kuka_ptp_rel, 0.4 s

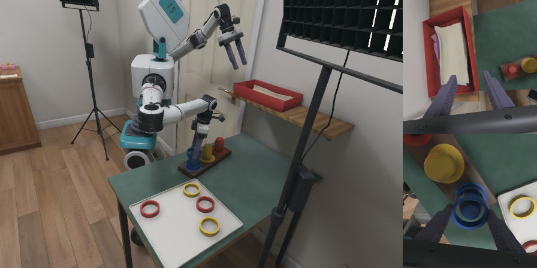R joints 81 92 -83 136 -84 95 46, 245 -356 114, -18 1 -98, -4 -100 0, 74. L joints 125 -11 -67 54 89 -102 10, 477 -128 490, 44 -19 -88, -80 -54 -28, 55. Torso joints 334. Base. Camera 120 -1281 723, 14 87 -48, 99 -12 8

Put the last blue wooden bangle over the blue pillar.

R: PTP_REL {A1 -4.53, A2 -0.85, A3 -3.41, A4 -0.85, A5 -5.62, A6 -5.59, A7 -0.23}
R: GRIP(65.3)
